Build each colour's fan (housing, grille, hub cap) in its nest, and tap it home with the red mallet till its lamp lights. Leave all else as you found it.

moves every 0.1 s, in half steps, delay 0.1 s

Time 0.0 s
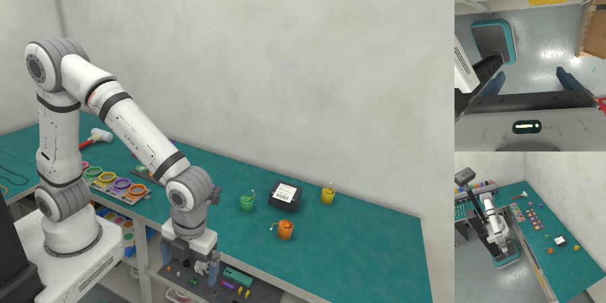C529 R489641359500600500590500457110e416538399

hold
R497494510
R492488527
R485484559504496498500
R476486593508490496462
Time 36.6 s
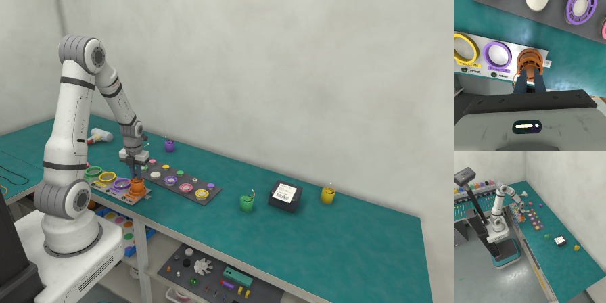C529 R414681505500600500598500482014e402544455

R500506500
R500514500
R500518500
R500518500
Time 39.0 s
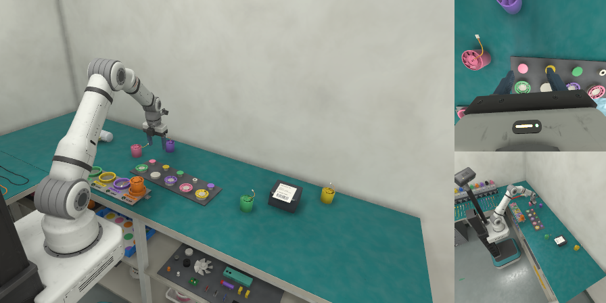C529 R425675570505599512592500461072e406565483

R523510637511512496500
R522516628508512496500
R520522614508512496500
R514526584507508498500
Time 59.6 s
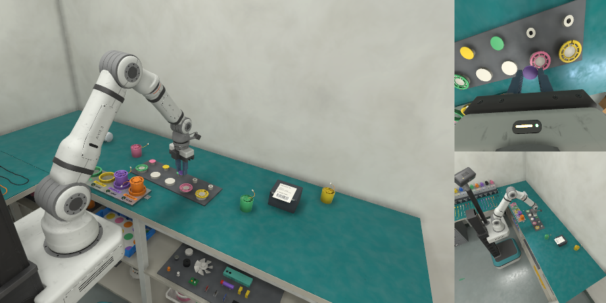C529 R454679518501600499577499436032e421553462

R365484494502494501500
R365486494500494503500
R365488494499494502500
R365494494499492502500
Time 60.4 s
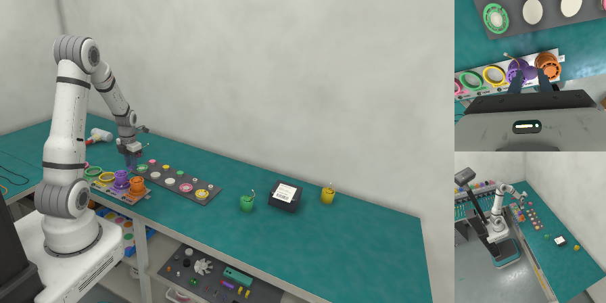C529 R401676516501600500583499444032e396545457

R447522500
R474516500
R492506501500500500500
hold
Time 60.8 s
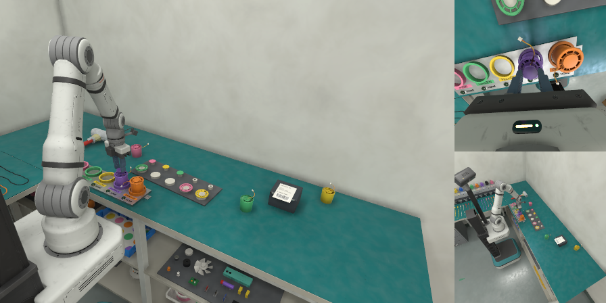C529 R393679516500600500583500444032e393546459

hold
hold
R501512498
R501522498502498501500
R503526500
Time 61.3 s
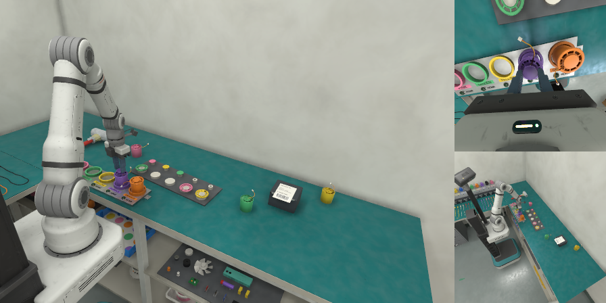C529 R394681516500600499583500445032e393546460

R502518501
R500510500
hold
hold
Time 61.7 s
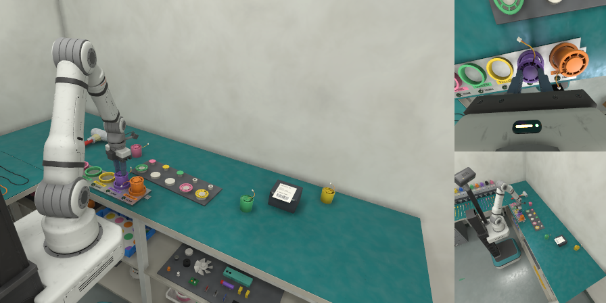C529 R394683516500600500584500445032e393548462

hold
R500504500500500500513
hold
hold
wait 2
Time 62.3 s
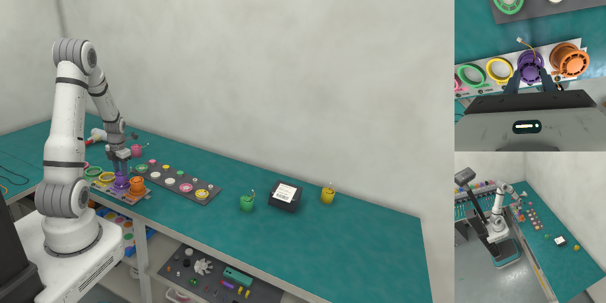C529 R394684516500600500584500445045e393548463

hold
hold
R500492500
R500484497498500499469
R500486497
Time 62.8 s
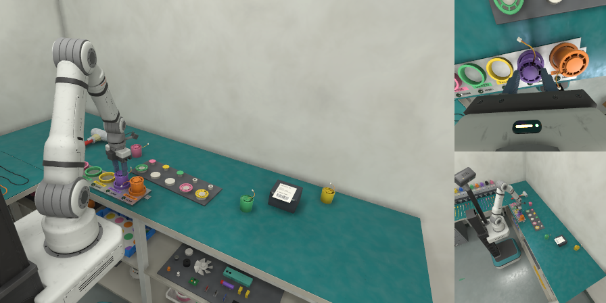C529 R394683516500600500584500445045e393548462

R500494500
hold
hold
hold
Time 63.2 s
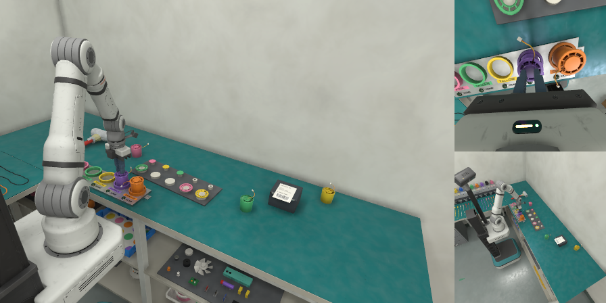C529 R394682516500600499584500445014e393547461

hold
R500506500
R500514500
R500518500
R500518500
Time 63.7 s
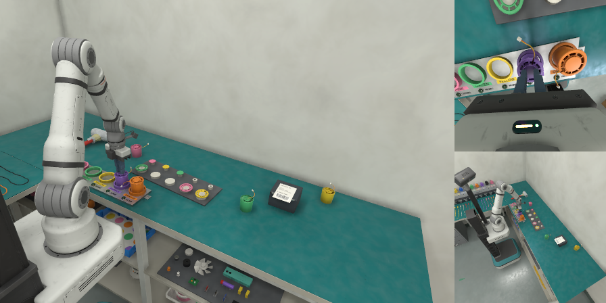C529 R394683516500600499584500445014e393548462

R500522500
R500526500
hold
hold
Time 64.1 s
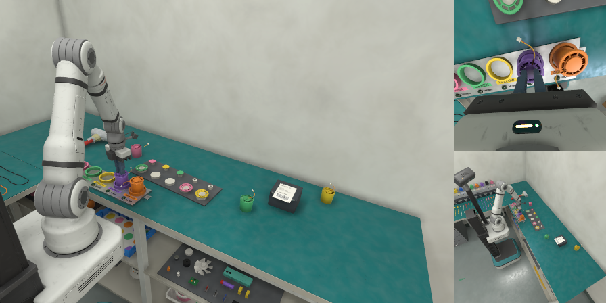C529 R394683516500600500584500445014e393548463

R500512500
R500498500
R500486500
R498470499501498498500
R494450501501484498500
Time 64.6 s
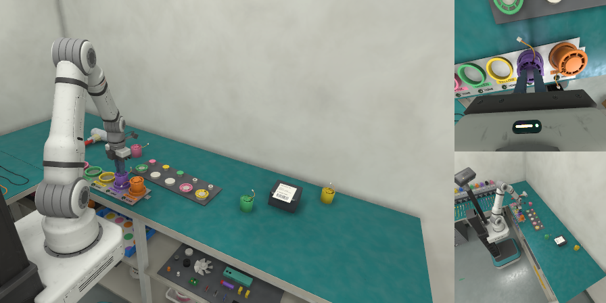C529 R394682516500600499584500445014e393547462

R488436503500470500500
R478432506500460500500
R471436508500460500540
R470452510500468500540
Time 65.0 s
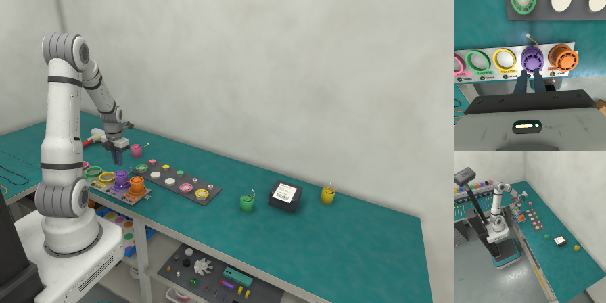C529 R391671516501600500592499461014e392543453

R477470507499480502540
R486486505499490502540
R496494502500496500540
R500500500500500500533
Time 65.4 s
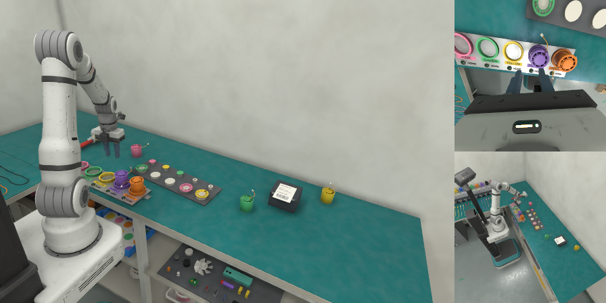C529 R386663518500600500597500477044e390541449

hold
hold
hold
hold
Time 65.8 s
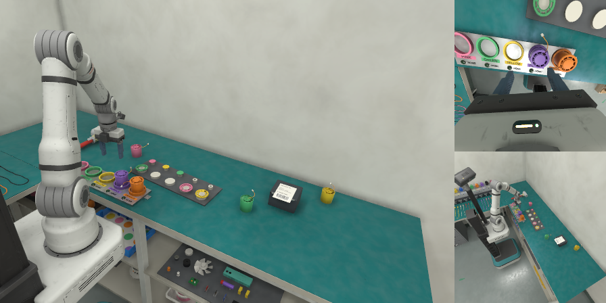C529 R387663518500600500597500477073e390541449

hold
B500500496
B499500489
B498500479
B497500466
B496500455
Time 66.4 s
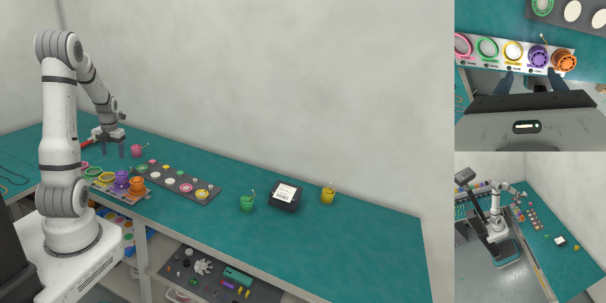C529 R388663517500600500597500476073e391541449

R503500500 B495500444
B495499434
B494499424
B493499415
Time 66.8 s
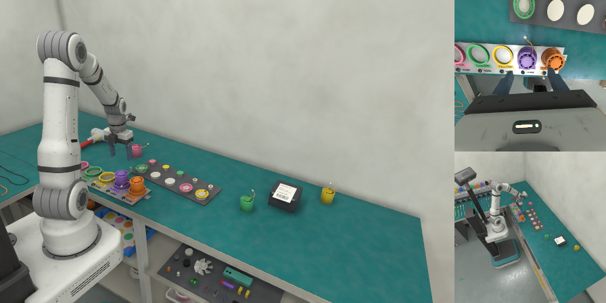C529 R400663515500600500594500465073e396541446

R500500500 B493499405
B493497398
B492498390
R500500500 B491498383
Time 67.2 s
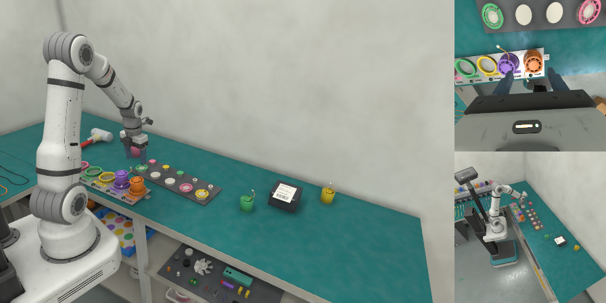C529 R417663509500600500587500451073e401541442

B493495382
R507502498500502500500 B492495376
B489497372
R492498501 B492493374
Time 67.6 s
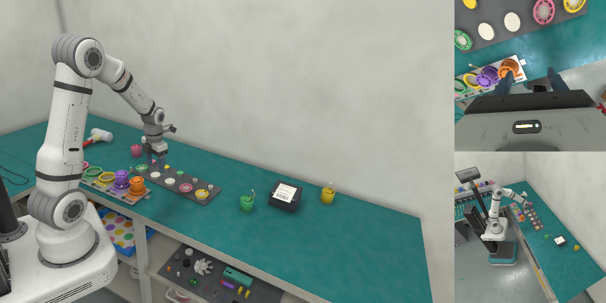C529 R440664497500600500573500431073e408541436

B493491372
B490494368
B491491371
B493486382
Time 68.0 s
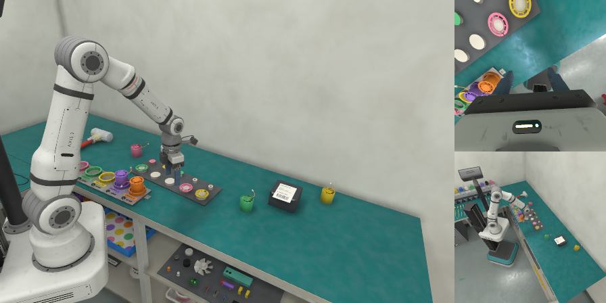C529 R459663479500600499553499415073e414541428

B490490384
B492487386
B494483397
B491487403
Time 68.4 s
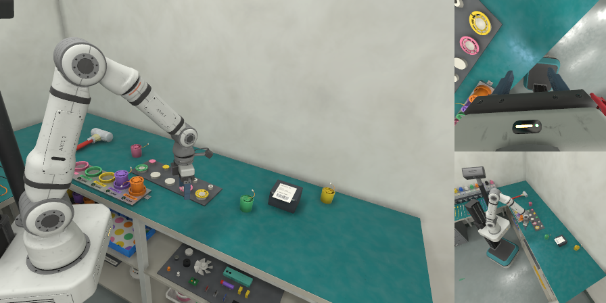C529 R477663455500600500531500405073e420541416

B491485408
B493481422
R505502494 B493482428
B494481434
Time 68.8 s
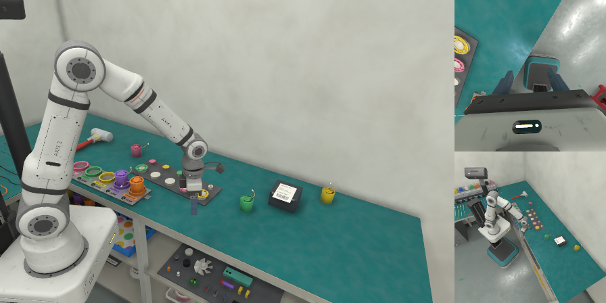C529 R483663440500600500516500401073e421541411

B496479450
B495480463
R498500506500498500500 B496479473
B498478483
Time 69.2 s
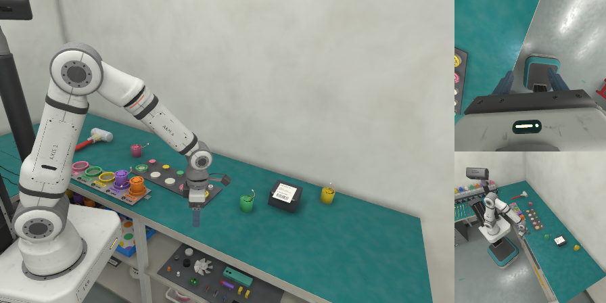C529 R487663429500600500505500400073e422541407

B501478489
B506478493
R499498502 B511478498
B516479506
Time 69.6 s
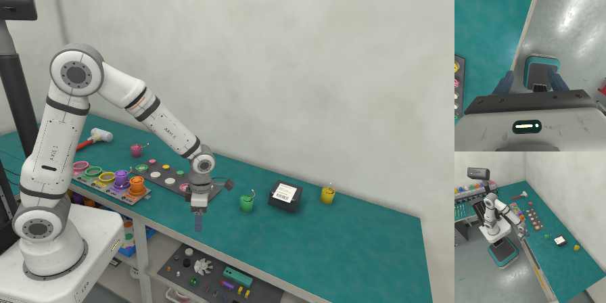C529 R491663422500600500500500400073e426541402

B521479509
B526480508
R503502500 B529480507
B533481505
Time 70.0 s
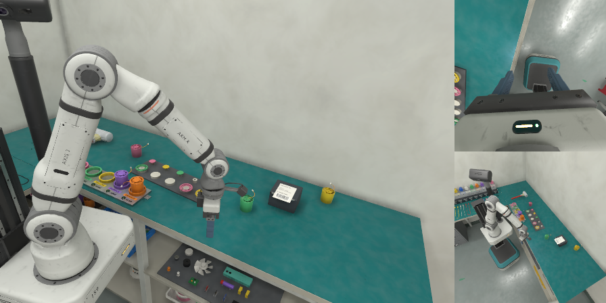C529 R503663417500600500498500400073e438541399

B538481504
B541481502
B544482501
B547482501
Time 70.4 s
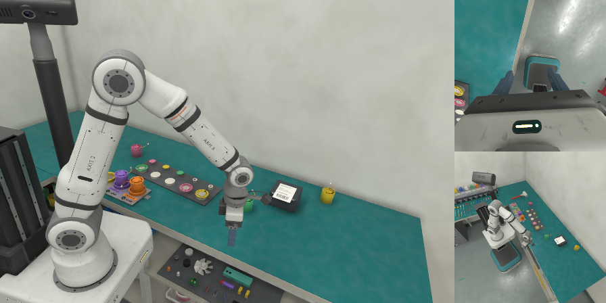C529 R518663410500600500495500400073e451541394

B549482499
B550483498
B552483497
B554483497
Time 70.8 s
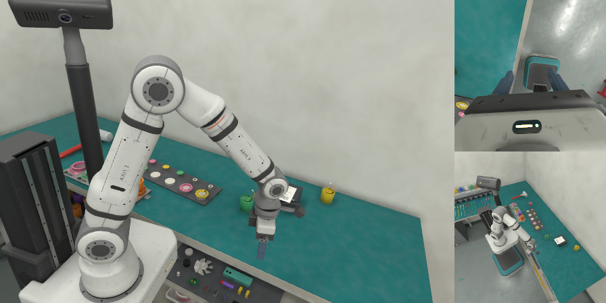C529 R542663399500600500491500400073e477541384

B554483496
B554484496
B554484496
B553484496
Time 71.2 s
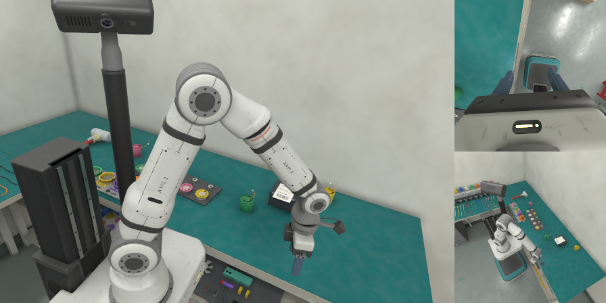C529 R565663386500600500486500401073e500541374

B552484496
B550484497
B548484498
B546484499
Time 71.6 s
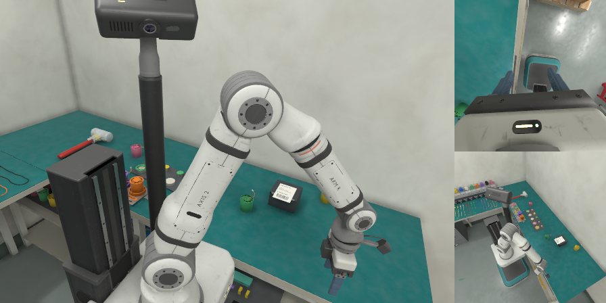C529 R586663373500600500482500402073e520541365

B543484500
B540484502
B537484503
B533484504
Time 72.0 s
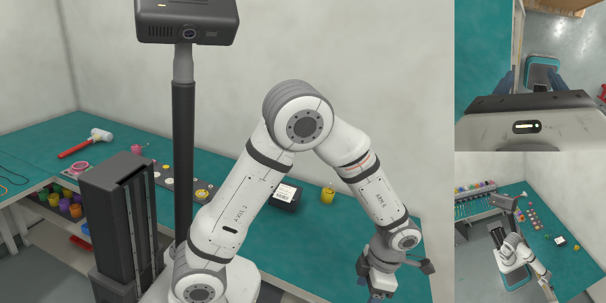C529 R601663363500600500478500402073e533541358

B528484506
B524484507
B519484509
B515484511
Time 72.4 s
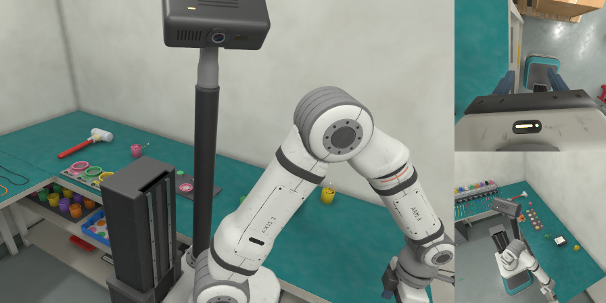C529 R614663354500600500476500403073e546541351

B510484513
hold
hold
hold
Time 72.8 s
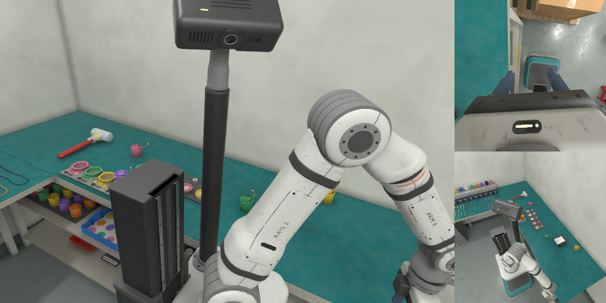C529 R617664352500600500476500403073e548541350

hold
hold
hold
hold
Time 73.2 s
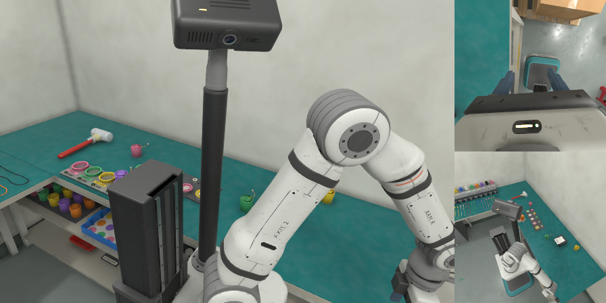C529 R617663354500600500477500403073e548541350

hold
hold
R501490516 B500500500
R501482538498498499500
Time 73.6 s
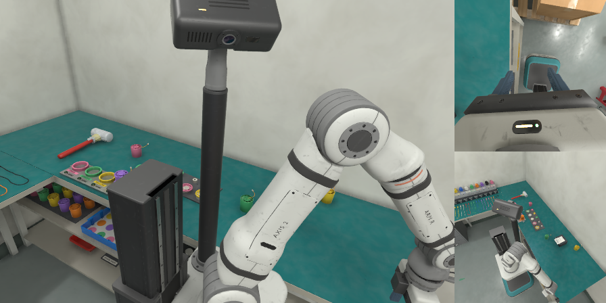C529 R617663354500600500477500403073e548541350

R503482571498492496500
R504490599499488494500
R505496620501484493500
R505498630500484490500
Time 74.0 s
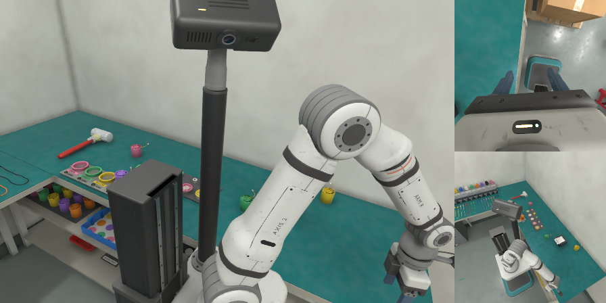C529 R617660367502600499482499402073e546541354

R506502636500482490500
R508504637500482490500
R508508637502482491500
R506508636502484491500
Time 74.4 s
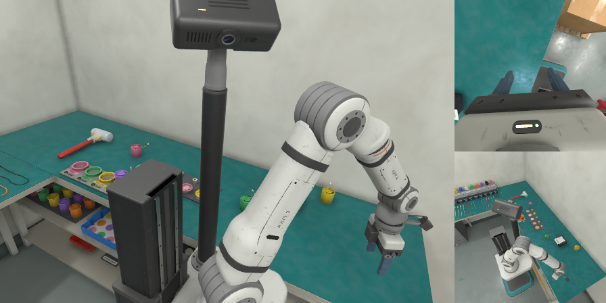C529 R618661394509600499494499400073e548543365

R506508636502484491500
R508510637502482491500
R508512637502482491500
R508514637503482490500
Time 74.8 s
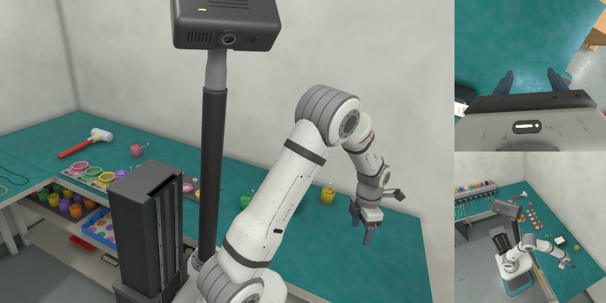C529 R619662422515599500506499400073e551547378

R508514637503484490500
R508514637503482490500
R508516637503482490500
R507516635505482491500
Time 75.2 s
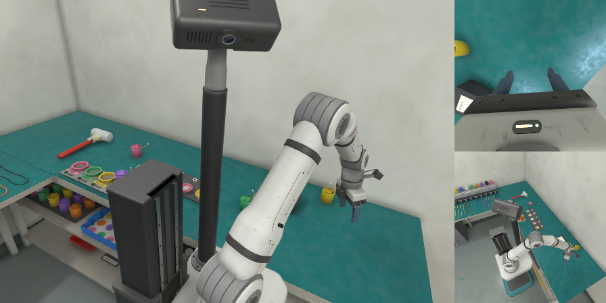C529 R621665451521598503518499402073e554556393

R507518635505484491500
R509520636505484491500
R508524637505482491500
R507524635505482491500
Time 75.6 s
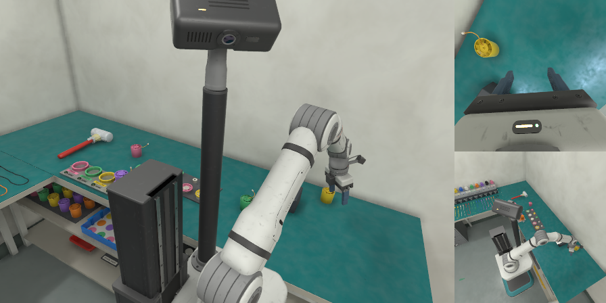C529 R622669482527596509531500405073e557572412

R506526626503484492500
R506530616503486492500
R505532585502490494500
R505528552502494497500
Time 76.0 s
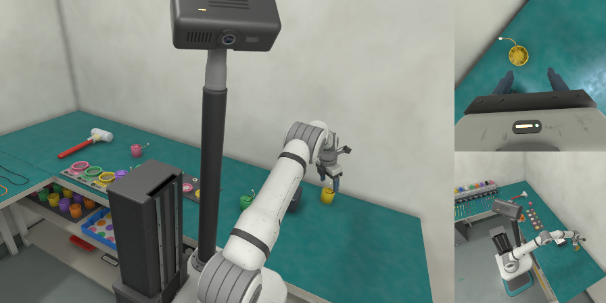C529 R623674505531594513540500408073e558586423

R504516524
hold
hold
hold
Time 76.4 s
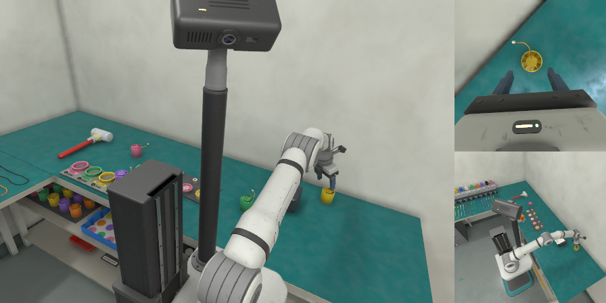C529 R623678512532594515542500409073e559595427

hold
hold
R509512502
R519524502
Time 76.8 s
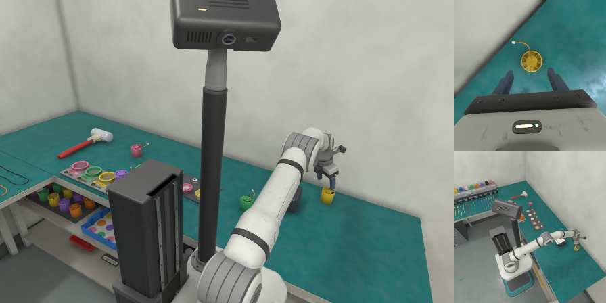C529 R623678512532594515542500409073e559594427

R525540504
R524546506
R521548506501500498500
R516548505
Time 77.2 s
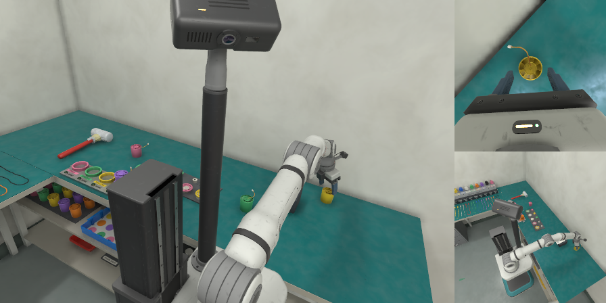C529 R628687513532594515542500409073e562602428

R512540504
R508532503
R503516502
R502506501
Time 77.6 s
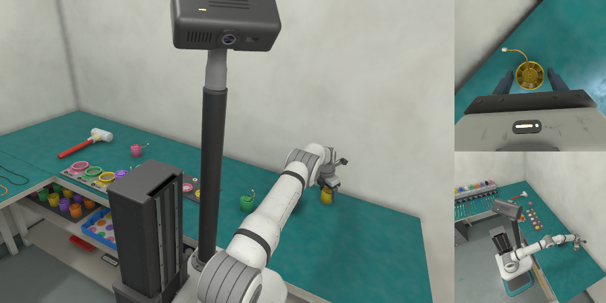C529 R630695513532594515542500409073e564610430

hold
R500500500500500500477
hold
hold
hold
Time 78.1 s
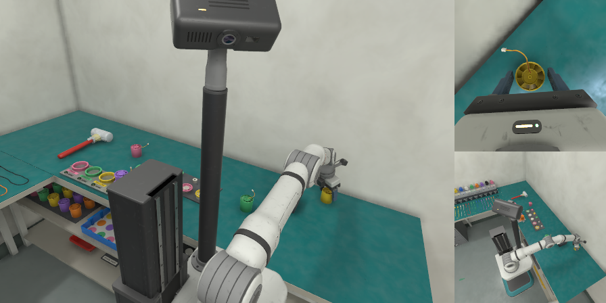C529 R630695513532593515542500409071e564610430

hold
hold
hold
R500500500500500500492
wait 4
R500482500
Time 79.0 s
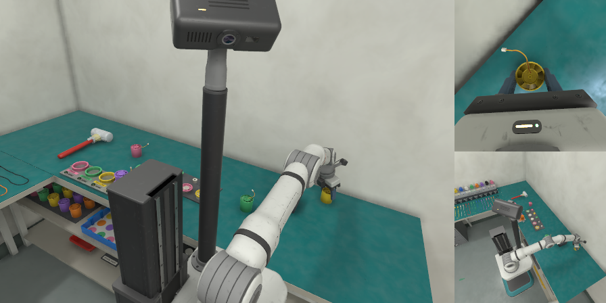C529 R630695513532593515542500409055e564610430

R500464497
R499450492
R498450476500502500500
R502454446500514500500
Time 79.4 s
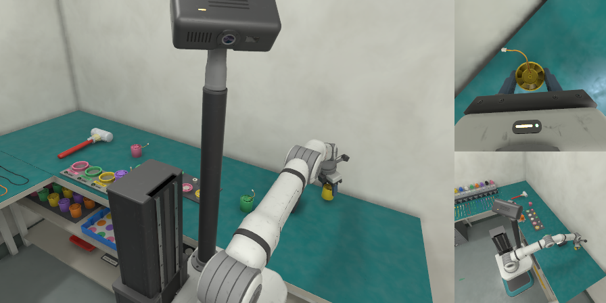C529 R630688512532593515542500409055e563606429

R502460413500526500500
R501464384499534502500
R502468367499538502500
R500472359500540500500
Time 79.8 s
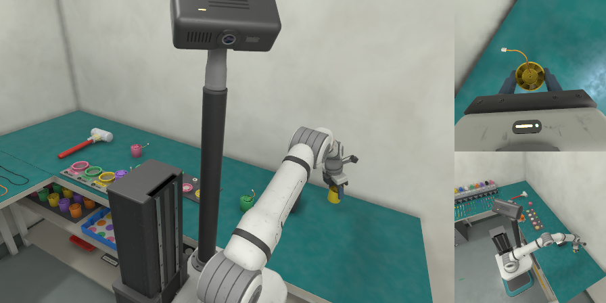C529 R630680494534593509525501403055e562587421

R500476359498540499500
R499478360497540500500
R500480359499542502500
R500480359499542502500
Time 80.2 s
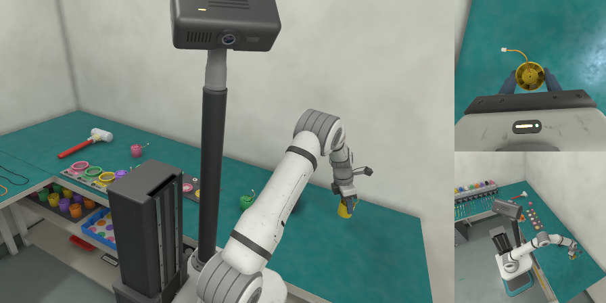C529 R631674461535593498493501400055e559566404

R500480359499542502500
R499482358497542500500
R499484358498540499500
R500484359498540499500
